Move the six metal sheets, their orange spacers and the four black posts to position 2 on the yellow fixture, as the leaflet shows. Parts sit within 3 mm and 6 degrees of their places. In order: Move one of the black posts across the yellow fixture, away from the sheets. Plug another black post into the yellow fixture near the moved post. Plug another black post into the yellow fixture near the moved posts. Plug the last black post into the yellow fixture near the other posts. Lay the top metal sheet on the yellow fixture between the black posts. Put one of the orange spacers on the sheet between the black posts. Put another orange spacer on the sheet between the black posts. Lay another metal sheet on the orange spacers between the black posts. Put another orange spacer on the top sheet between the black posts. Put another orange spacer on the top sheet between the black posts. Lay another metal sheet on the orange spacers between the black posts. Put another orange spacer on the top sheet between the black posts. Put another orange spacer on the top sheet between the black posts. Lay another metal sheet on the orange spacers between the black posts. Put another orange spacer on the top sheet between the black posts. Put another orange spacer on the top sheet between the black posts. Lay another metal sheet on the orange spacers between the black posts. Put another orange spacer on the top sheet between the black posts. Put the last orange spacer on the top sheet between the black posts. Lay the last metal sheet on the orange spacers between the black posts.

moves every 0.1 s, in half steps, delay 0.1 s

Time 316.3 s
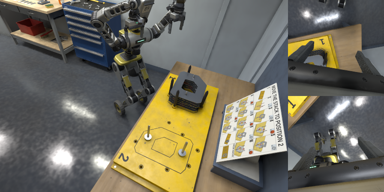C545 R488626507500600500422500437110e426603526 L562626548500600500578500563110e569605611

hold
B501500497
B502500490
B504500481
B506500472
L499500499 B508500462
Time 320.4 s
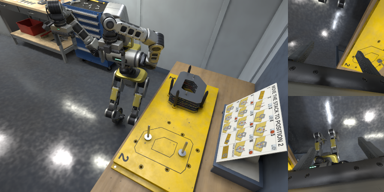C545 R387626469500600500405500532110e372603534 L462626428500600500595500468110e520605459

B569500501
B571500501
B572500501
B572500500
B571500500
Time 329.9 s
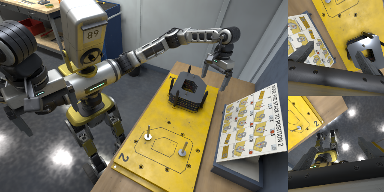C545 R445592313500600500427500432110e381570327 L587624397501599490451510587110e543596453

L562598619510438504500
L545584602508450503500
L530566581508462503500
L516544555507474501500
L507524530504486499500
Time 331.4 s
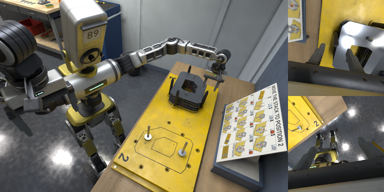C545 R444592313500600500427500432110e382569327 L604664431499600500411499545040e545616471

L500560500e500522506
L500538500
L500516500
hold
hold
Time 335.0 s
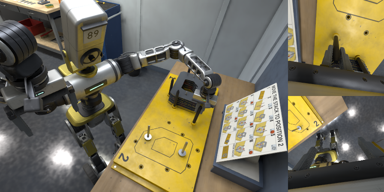C545 R445592313500600500427500432110e382570327 L579670389500600501411499545018e549613454

L436500448e499482467
L456500465
L479498482
R500500500
hold
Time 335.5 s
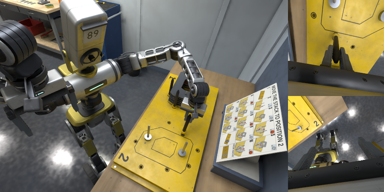C545 R445592313500600500427500432110e382570327 L565671376500600501411499545018e550610446

hold
L501504501497500500500
L501512501
L500522500
L500526500
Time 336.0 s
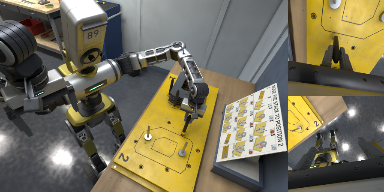C545 R445592313500600500427500432110e382570327 L565673376499600499411500545018e550611447

L500524500
L500520500
hold
hold
L500498500
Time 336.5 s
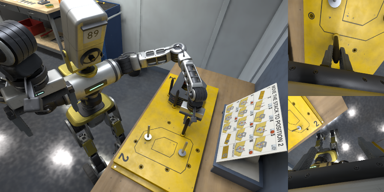C545 R445592313500600500427500432110e382570327 L565679376499600500411500545018e550613447

hold
L500500500500500500520
hold
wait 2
L500498500
L500482500
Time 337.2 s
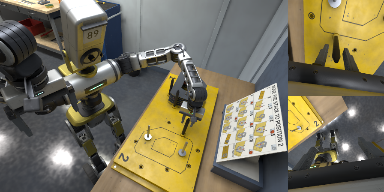C545 R444592313500600500427500432110e382570327 L565679376499600499411500545038e550613447

L499462501500498500500
L499438507500494500500
L499426516500486500500
L497444528500476500500
L496470538500466500500e491488537
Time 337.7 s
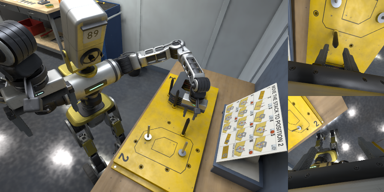C545 R444592313500600500427500432110e382570327 L565665379500600499407500538038e549609449

L496488544500462500500
L496494544501462501500
L496498544501462501500
L494498542500462500500
L494498542500462500500
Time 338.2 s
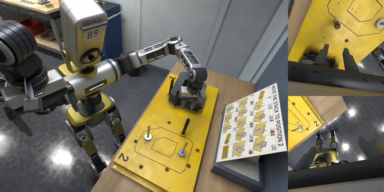C545 R444592313500600500427500432110e382569327 L563662391500600499400500502038e547609460

L496500544501462501500
L496500544501462501500
L496502544500464500500
L496502544500464500500
L496502544501462501500
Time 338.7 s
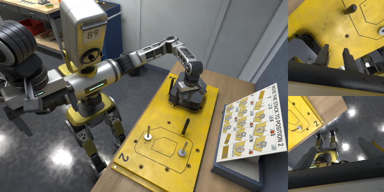C545 R444592313500600500427500432110e382569327 L562662403500600499406500467038e544614472

L496502544501462501500
L496502544501462499500
L494502545501462499500
L494502545501462501500
L496504547501464501500
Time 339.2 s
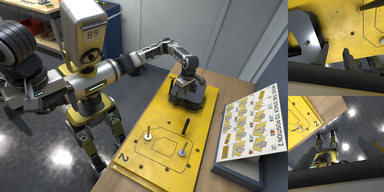C545 R444592313500600500427500432110e382569327 L561662415500600499424500435038e540622482

L496504547500464500500
L494506548500462500500
L494506545500464500500
L496504535500474500500
L499504524501482501500
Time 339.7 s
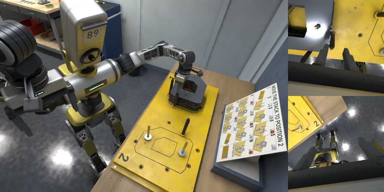C545 R444592313500600500427500432110e382569327 L559664428500600499450499413038e534632491

L500502511
hold
hold
L500514500501500499500
L500532500
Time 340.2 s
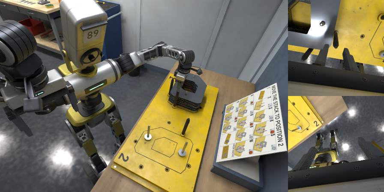C545 R444592313500600500427500432110e382569327 L559664430500600500455500411038e533635493

L500550500
L500562500
L500554500
L500534500
L500516500
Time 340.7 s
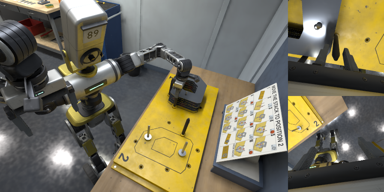C545 R444592313500600500427500432110e382569327 L559678430500600500455500410038e531637495

hold
hold
L500500500500500500462
hold
hold
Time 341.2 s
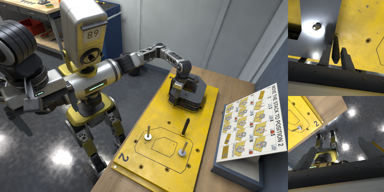C545 R444592313500600500427500432110e382569327 L559679430500600500455500410017e530638495

hold
L500498500
L499488499503500500500
L497478497504500499500
L496474493506500497500
L496476490507500496500
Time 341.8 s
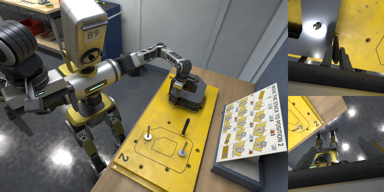C545 R445592313500600500427500432110e382569327 L559677430501600502456502410018e531637494

L496482493506500497500
hold
L499490499
hold
L497490497501500499500
L494490489508500494500
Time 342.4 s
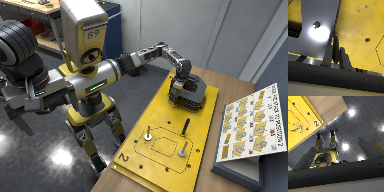C545 R445592313500600500427500432110e382569327 L559675429502600505456505410018e533634493

L489490480517500492500
L489490477518500490500
L490490482514500492500
L493484490507500496500
L496480493
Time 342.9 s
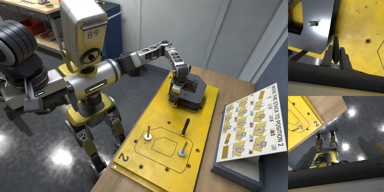C545 R444592313500600500427500432110e382569327 L557674424509598517457519412018e538628486

L507482482499500501500
L520490466497500503500
L537496443494500503500
L551496424492500503500
L554494412490500504500e527454428
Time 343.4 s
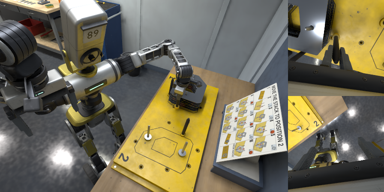C545 R444592313500600500427500432110e382569327 L561671416507599515456517412018e543622479

L557494410490500504500e524458419
L558492408489500503500
L554494407489500503500
L548494404492500503500
L538494400492500503500
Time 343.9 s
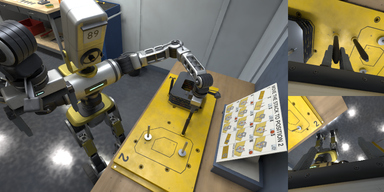C545 R445592313500600500427500432110e382570327 L576670392502600506456506410018e549613456

L520496395493502501500
L504498394493502501500
L486500395
L472500398497500500500
L460500401
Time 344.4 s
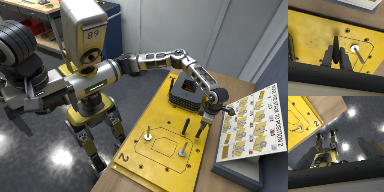C545 R445592313500600500427500432110e382570327 L580670363500600500455500411018e549613429

L456502405
L453502408
L456502414
L465500434
L477500458
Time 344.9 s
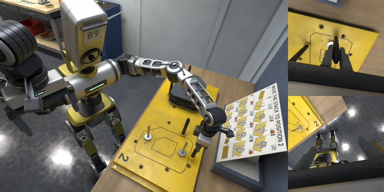C545 R445592313500600500427500432110e382570327 L568671337500600500455500411018e541616404

L492498480
L497498494
hold
hold
L501504501
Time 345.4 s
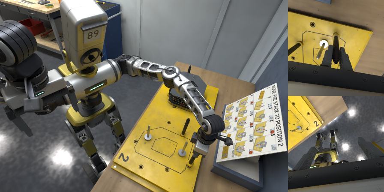C545 R445592313500600500427500432110e382570327 L565671331500600500455500411018e537617398

L501512501
L501522501501500499500
L501526501
L500524500
L500520500
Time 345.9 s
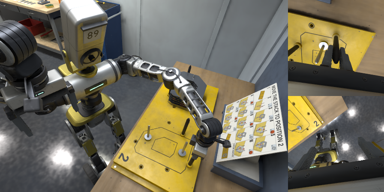C545 R445592313500600500427500432110e382570327 L565677331500600500455500411018e538619398

L499510501
hold
hold
L500498500
L500500500500500500520
hold
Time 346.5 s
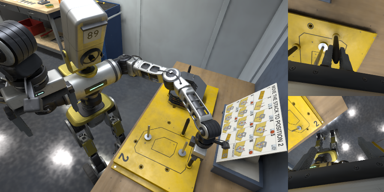C545 R445592313500600500427500432110e382570327 L565679331500600500455500411018e538621398

hold
hold
L500498500
L500484500
L500464500
L499438507500502500500
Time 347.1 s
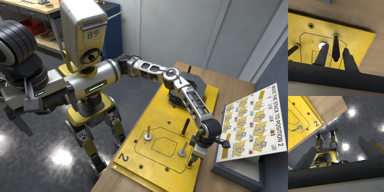C545 R445592313500600500427500432110e382570327 L565676331501600500455500411038e538620398

L497422520500506500500e503452523
L496436552500518500500
L494464582500530500500
L493486598500536500500
L491496599501536501500
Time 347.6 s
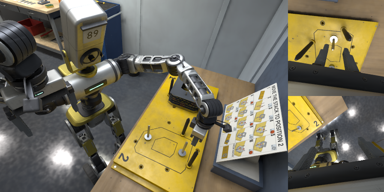C545 R444592313500600500427500432110e382570327 L564662345501600499441500419038e543609411

L490500598501536501500
L490500598501538501500
L491502599501538501500
L491502599501536501500
L493502598501536501500
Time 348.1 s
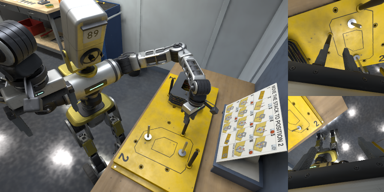C545 R444592313500600500427500432110e382570327 L562662372501600499417500444038e549609440

L493500598501536501500e491518596
L491500599501536501500e486522593
L491502599501536501500e480530593
L491502599501536501500
L491502599501536501500
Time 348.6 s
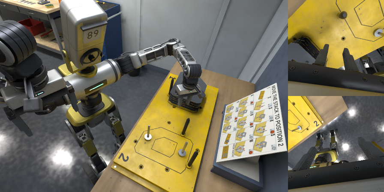C545 R444592313500600500427500432110e382570327 L559662399500600499403500476038e547615467

L491502599501536501500
L491502602501536501500
L493502603501536501500
L491504605501536501500
L491506599501534499500
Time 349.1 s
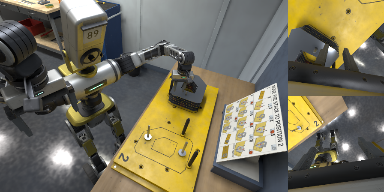C545 R444592313500600500427500432110e382570327 L557662426499600499400499510038e536630489

L493506595501532499500e442546552
L493506595501530501500e436522549
L491506599501530501500e428506549
L493506583503526500500e436502541
L494504557503518500500e458500525
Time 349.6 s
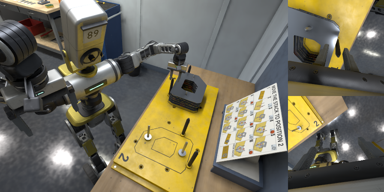C545 R444592313500600500427500432110e382569327 L554664452499600499408500539038e518640504

L499502530503510500500e476494513
hold
L500502500500500500500
hold
hold
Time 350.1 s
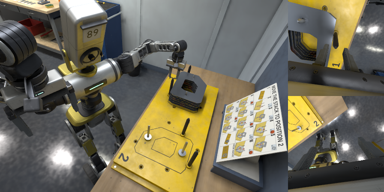C545 R444592313500600500427500432110e381569327 L554664458499600500411499545038e512639508

L500508500
L503522500499498499500e484486510
L503544500e475476514
L500560500e476474513
L500556500e482476510
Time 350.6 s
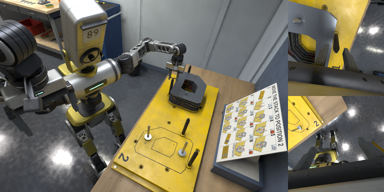C545 R444592313500600500427500432110e381569327 L554671458500600500410500544038e509637509

L499538501e486484506
L500520500e493488504
Le496494501
hold
L500498500500500500462
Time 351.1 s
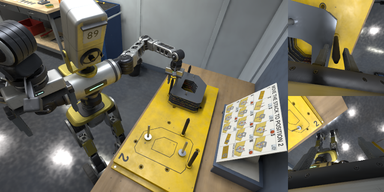C545 R444592313500600500427500432110e382570327 L554679458500600499410500544038e506633511

hold
L500500500
hold
L500500500
L499492501499500499500
L497482503
